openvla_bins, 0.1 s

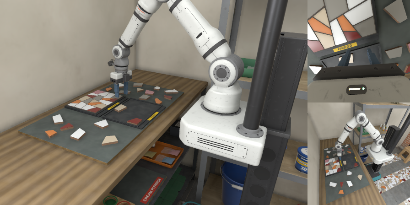R -170 -48 1334, -5 91 40, 63 -29 73, 52. Base. Camera 573, 4 -91 -40

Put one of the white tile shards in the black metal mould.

127 119 148 128 124 127 99 128 128 128
